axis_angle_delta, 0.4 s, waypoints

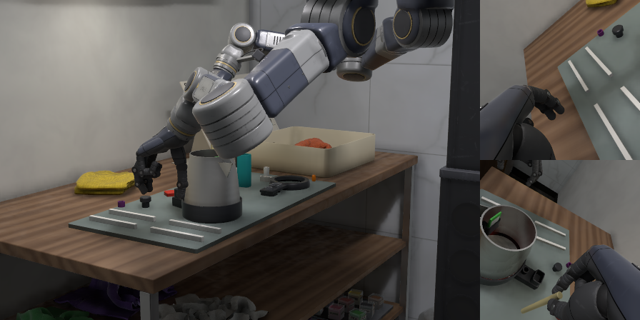R 561 -81 198, -1 -1 -100, 30 95 -1, 0, tips 15 37 124, 16 56 126, 7 45 63, -10 43 56, -22 42 51. L 439 253 122, 1 0 -100, -100 -4 -1, 69, tips 15 -5 124, 23 -89 125, 6 -89 125, -10 -41 66, -22 -39 60. Base. Camera -445 1311 456, 54 -82 -20, -83 -55 -1

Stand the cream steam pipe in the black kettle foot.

right position: -0.3 8.4 -2.0; rotation: 0.69 -0.70 -0.16 0.5; gripper: 0.1; thumb: 0.1 1.1 -0.4; index: 0.2 -1.2 -0.4; middle: 0.0 0.0 0.0; ring: 0.0 0.0 0.0; little: 0.1 -0.1 0.1
left position: 0.0 0.0 0.0; rotation: 0.31 0.90 -0.31 0.1; gripper: 6.9; thumb: 0.0 0.0 0.0; index: 0.0 0.0 0.0; middle: 0.0 0.1 0.0; ring: 0.0 0.0 0.0; little: 0.0 0.0 0.0
base: 0.0 0.0 0.0
